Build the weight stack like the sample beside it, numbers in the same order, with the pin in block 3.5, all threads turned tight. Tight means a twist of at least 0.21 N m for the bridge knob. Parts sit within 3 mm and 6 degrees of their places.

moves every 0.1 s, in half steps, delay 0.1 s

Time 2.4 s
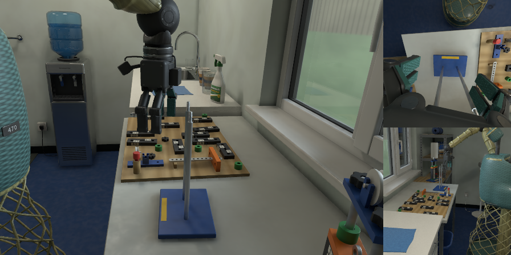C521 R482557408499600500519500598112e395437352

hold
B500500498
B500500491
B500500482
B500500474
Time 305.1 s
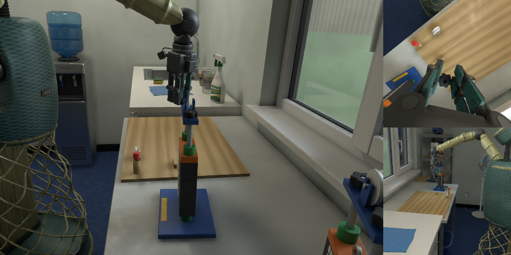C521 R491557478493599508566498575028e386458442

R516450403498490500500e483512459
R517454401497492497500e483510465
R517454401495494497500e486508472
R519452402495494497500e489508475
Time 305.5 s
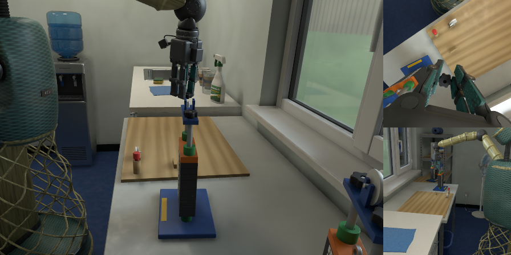C521 R495547456494600506561499579028e383461434

R519452400495494495500e491510475
R519456400495494495500e493512478
R518460404493496494500e498512483
R518464414493498496500e501512486
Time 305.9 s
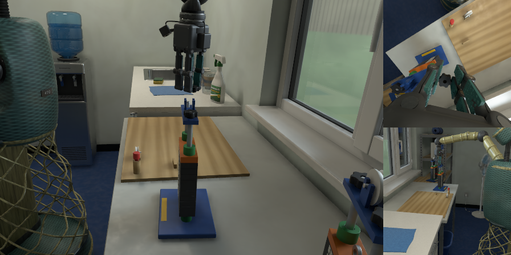C521 R499537435498600503557499582028e381463429

R514472431495498497500
R510494455497498497500
R506510475
R502512490
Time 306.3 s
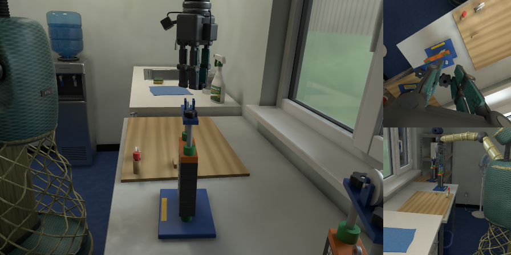C521 R502535423499600500556500583028e382466426

R502504500
hold
hold
hold
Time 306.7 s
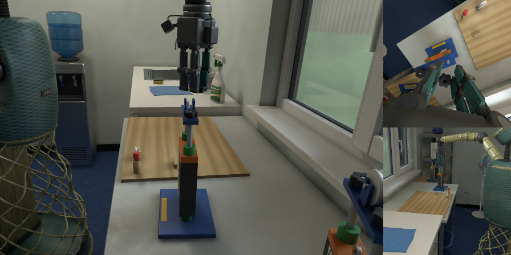C521 R502535423500600500557500582028e382466426

hold
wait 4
R481500512
R464504522499500498500
R462510524
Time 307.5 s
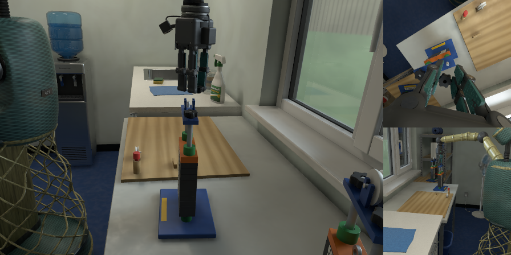C521 R499536425500600500557500583028e378463426

R476520517
R492530508
R500532500
R500522500
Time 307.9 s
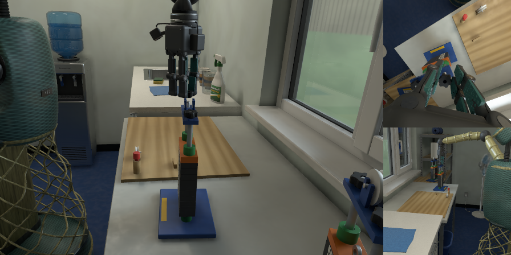C521 R495542427500600500557500582028e376462424

R498514501e502508492
R500508502
hold
hold
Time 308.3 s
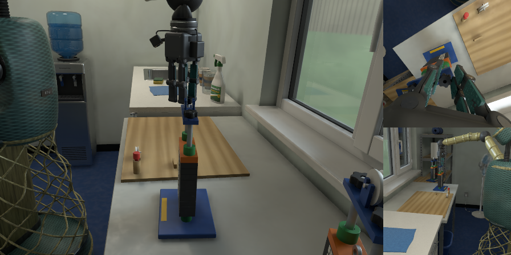C521 R495544427501600500557500582028e376463423

hold
hold
R500498502
hold
R499498504
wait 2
R499502504
R499506504500508500500
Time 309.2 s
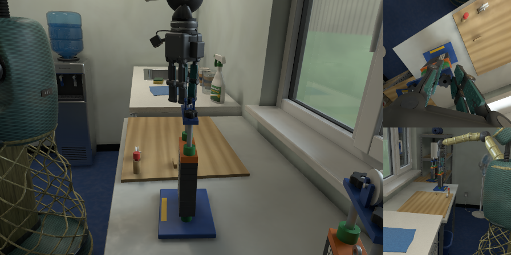C521 R495544427501600499557500582028e376463424

R504506507502546500500
R509502512502588500500e517480541
R513500513500612500500e522474554
R516500512500618500500e525476561
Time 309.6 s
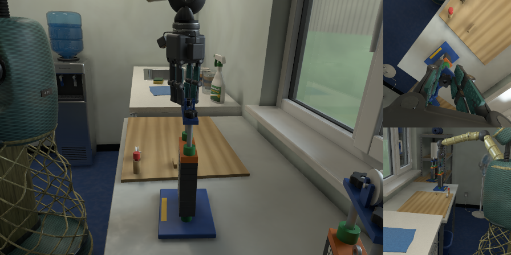C521 R497545429500600499592500540028e379459431

R517500508500618500500e526478564
R518500504500620500500e528482564
R516500500502620500500e529486562
R515500499500610498510e526490557
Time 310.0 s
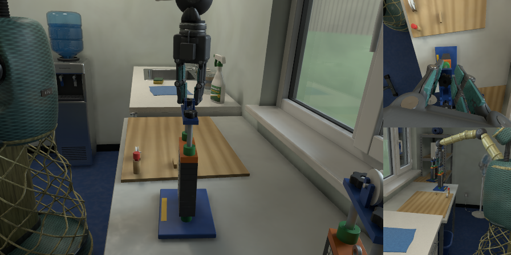C521 R501545429500600500589500454028e385456444

R503498503500530500506
R492496506500440500500
R485496503500392500500e474508445
R482500500498382500500e470514436
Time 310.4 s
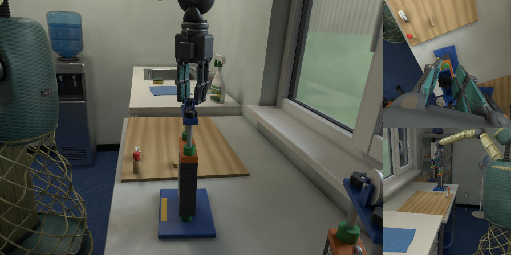C521 R500544430500600500597500475034e384456442

R482500500500380500500e470520434
R484500500500382500500e474524436
R485500494500384500500e477526439
R486500491500392502489e482528446
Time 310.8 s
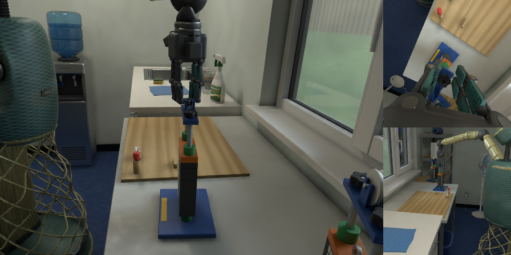C521 R497544429501600500581500559034e378461428

R495500495500462500500e494512480
R507500506500552500500
R515500514500604500500e522474554
R518500512500620500500e525474559
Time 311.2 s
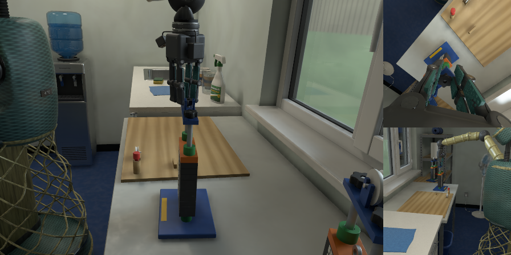C521 R497545429500600499589500545028e379460431

R519500506500622500500e528478564
R518498502500622500500e528482566
R517498498500620498500e528484564
R515498495500616498510e527488560
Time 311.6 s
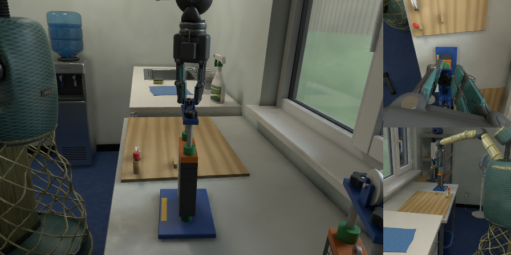C521 R501545429500600500591500459028e385456444

R507498497498550500506e511494525
R493500504498454500500
R484500507500398500500
R481500502500382500500e471514440
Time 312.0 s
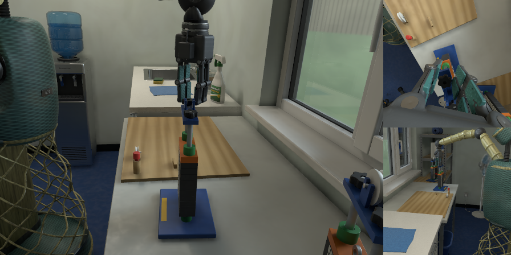C521 R500545429500600500596500470034e384456442

R483498502500380500500e470520434
R484500498500382500500e472524436
R485500494500384500500e475526439
R486500491500386500489e481530442
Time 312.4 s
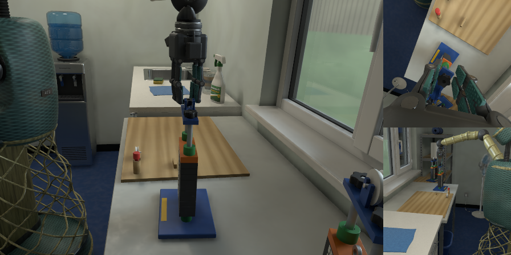C521 R497545429500600500583500556034e379461429

R493500494500446500500e490514471
R503500505500536500500e506490518
R513500513500596500500
R518500512500618500500e525474561
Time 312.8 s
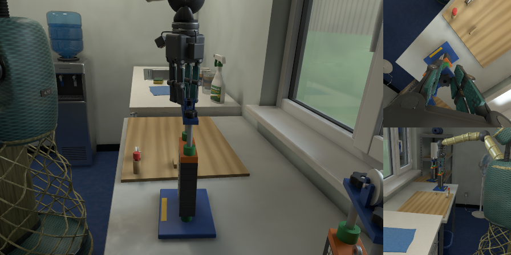C521 R497545429501600500587500549028e379460430

R519498508500620500500e529478562
R518498504502620500500e528480564
R518498500500620498500e528484564
R517498496500622500500e529488562
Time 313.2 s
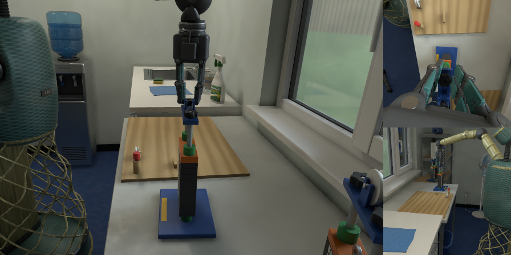C521 R501545429500600500593500463027e385456443

R513498497500594500500e522492548
R506498499498546500500
hold
hold
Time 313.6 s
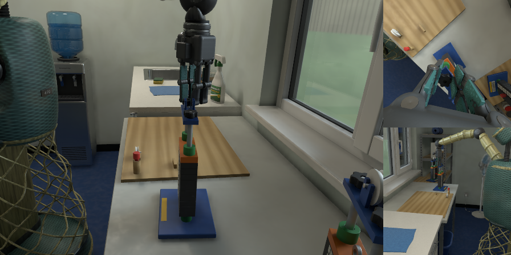C521 R502545428499600500569500427027e388455449

R494498507500450498510
R487498511500400500506e473506449
R482500508500380500500e469512437
R483500502500382500500e471516438
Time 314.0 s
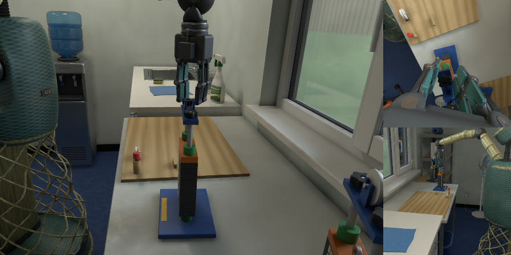C521 R500545430500600499597500477034e384457441

R484500500500382500500e472520436
R484498498500382500500e474524436
R483500494500384500500e477528439
R486502491500396500489e481526448
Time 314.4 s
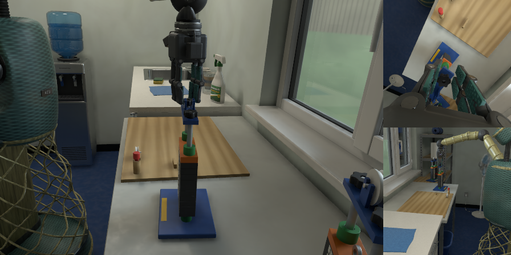C521 R496544429500600500579500561034e378461428

R497500497500472500500e497508487
R508498508500560500500
R516498512500606500500e522474554
R518498510500618500500e525476559
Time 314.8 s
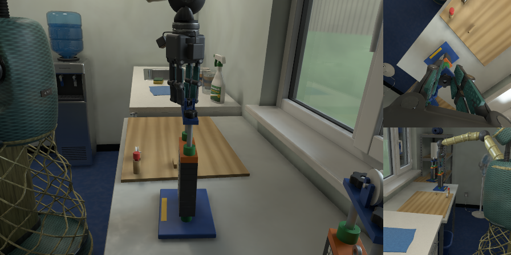C521 R497545429500600500590500543027e379460431

R519498505500622500500e529478562
R518498500500620500500e528482564
R517498496500620498500e528484564
R516498493498612500510e525488559
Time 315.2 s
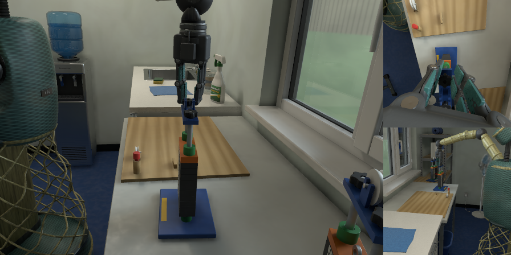C521 R501545429500600500590501456027e385456444

R505498497498538500507
R492498506498446500500
R482500506498394500500e473508449
R481498504500382500500e470514436
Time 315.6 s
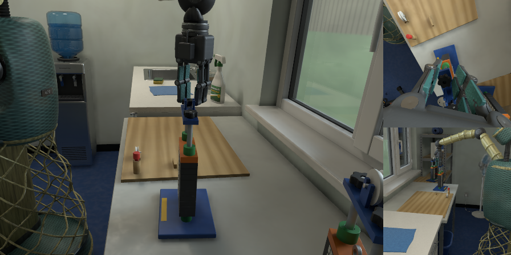C521 R500545429500600499596500472034e384456442

R484500500500380500500e470520434
R484500498500380500500e474524436
R485500494500382500500e477528439
R485500493500388500488e480528444
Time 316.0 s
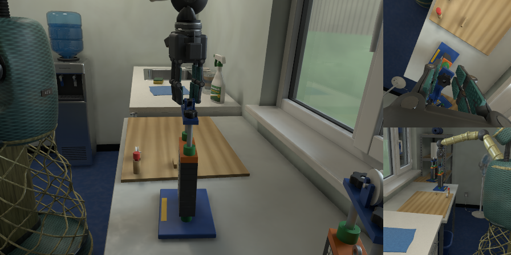C521 R497545429500600500582500557034e378461428

R495500497500454500500e493512478
R505500505500544500500
R516500512500600500500e519476550
R518498510500618500500e525476559
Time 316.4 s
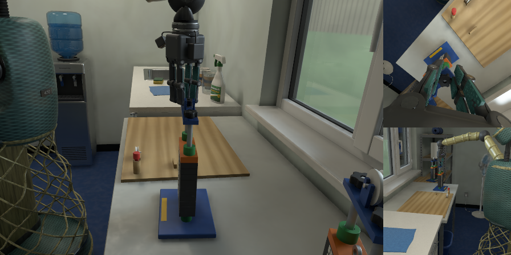C521 R497545429500600499588500547027e379460430

R519498506500622500500e528478564
R520498501500622500500e528480564
R519498496500620498500e528484564
R516498493500618498510e527488562
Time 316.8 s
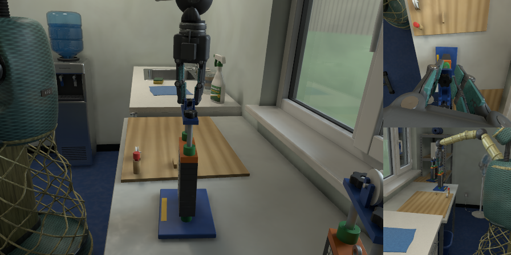C521 R501545429499600500592501460027e385456443

R507498496498556500506e511494531
R495500505498462500500
R484500507498400500500e474506451
R481500504498382500500e469512437
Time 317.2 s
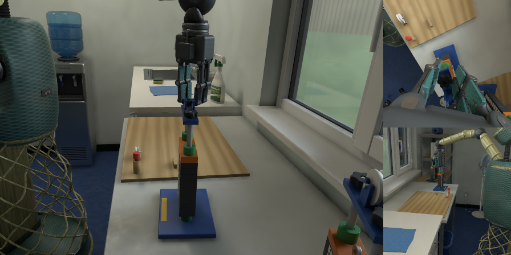C521 R500545429500600500595500469034e384456442

R483498502500382500500e472518436
R484500500500382500500e474522436
R484500496500382500500e475526439
R483500492500384502500e481530442
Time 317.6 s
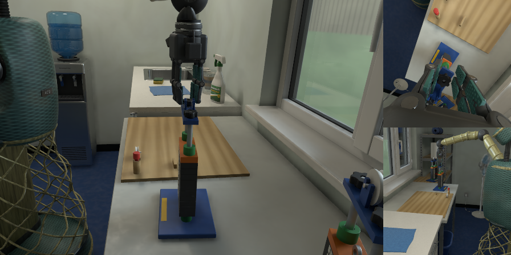C521 R497545429501600499584500553034e379461429

R493500494500436500489
R505500503500526500500
R511498513500592500500
R515496514500616500500e523474559
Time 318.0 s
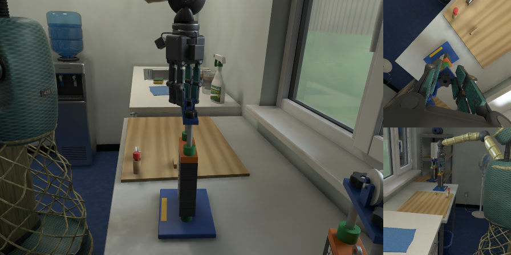C521 R497545429500600500586500550034e379460430

R517496506500620500500e526480557
R517500498500620500500e527482560
R518502494500618498500e527484560
R516500493500618498500e527488560
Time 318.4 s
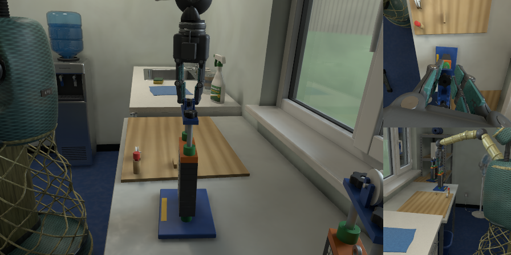C521 R501545429500600500593500464028e385456442

R512500493500596500500e523492551
R505500495498548500500e512496527
R502500500498514500500
R500500500
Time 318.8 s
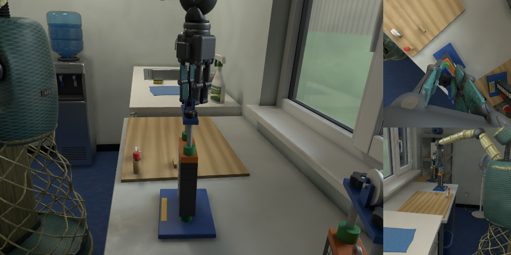C521 R502545428500600500569500428028e388456449

hold
R497500503500478500510
R492500508500432500506
R486500509500394500500e474508445
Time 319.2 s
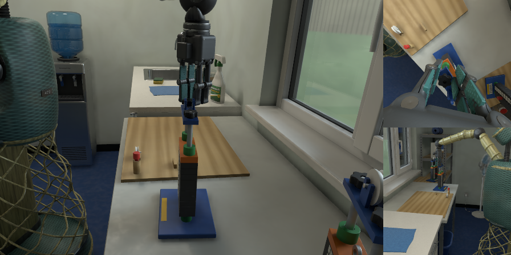C521 R502545429500600500584500445038e386456446

R482500506498382500500e470512436
R481500502500382500500e470516436
R482500500500382500500e474522436
R484500496500382500500e475526439
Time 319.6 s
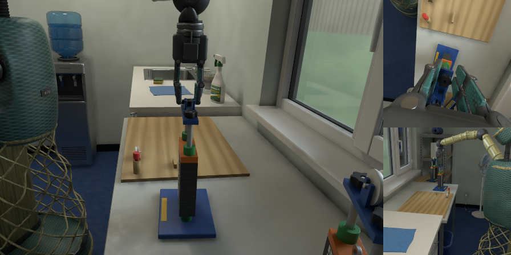C521 R498545429500600499595500530034e380459432

R485500493500384502500e481530442
R491500494500422502489
R501500502500510500500
R510498510500582500500e513478540
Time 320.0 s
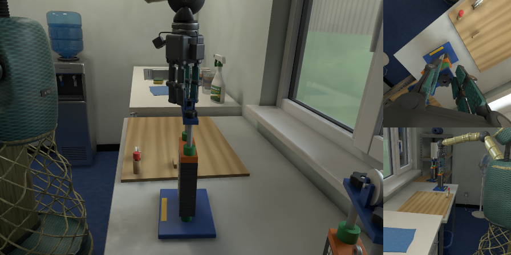C521 R496545428500600500572500569027e378462426

R515496514500612500500e522476554
R518496510500618498500e523476561
R519496505500622498500e526478564
R518496500500622498500e528482564
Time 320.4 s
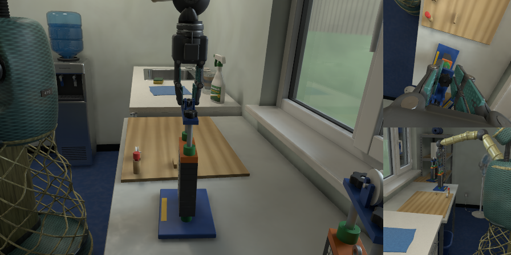C521 R499545429499600500600501491027e383458438

R517496496500620498500e526484564
R513496495499590498510e522490548
R501496502498502500507e500496502
R488498507498420500500e480504463
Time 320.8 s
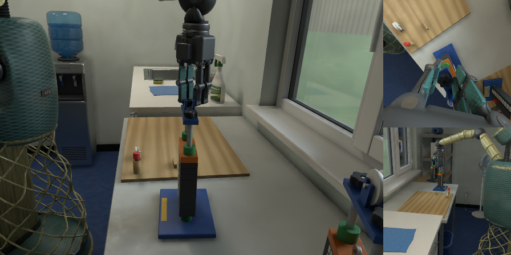C521 R502545429500600500582500442035e386456446

R481502504500386500500e472510442
R481500502500380500500e471516438
R483500502500382500500e473520438
R484500498498382500500e475526441
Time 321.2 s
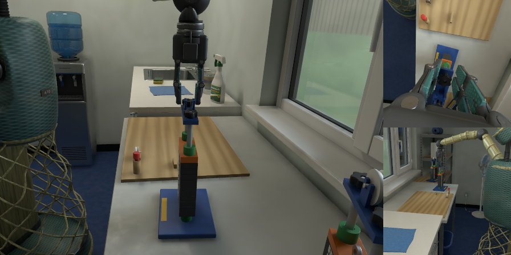C521 R498545429500600500597500526034e380459433

R485500493498384500500e479530442
R488500491500408502488e486526454
R500500500502490500500e501502494
R510500510502572500500
